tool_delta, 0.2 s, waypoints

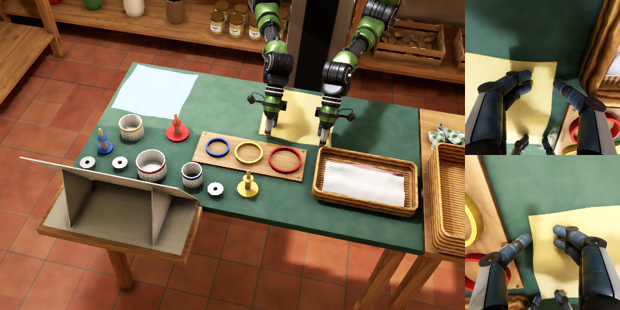R 144 1170 1109, 0 100 0, 23 0 97, 34, tips 0 -26 146, 12 25 146, -12 25 146. L 321 1170 1065, 0 100 0, -23 0 -97, 34, tips 0 26 145, 12 -25 146, -12 -25 146. Base. Camera 1187, 1 76 65, 100 -1 0

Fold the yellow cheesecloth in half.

R501500502500500500499t500503500i500499500m500499500 L500499502500500500498t500498500i500502500m500501500 B500500500
